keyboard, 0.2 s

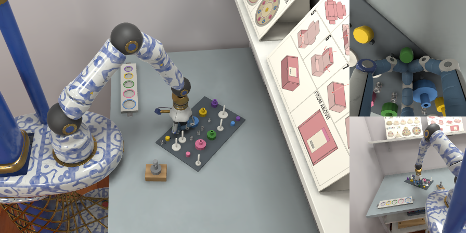R 25 1215 972, 0 100 0, 48 0 88, 0, tips 0 -8 133, 7 4 132, -7 4 132. Base. Camera 1220, 0 76 65, 100 0 0

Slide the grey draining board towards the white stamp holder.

> a20 f1 w22 e3 x1
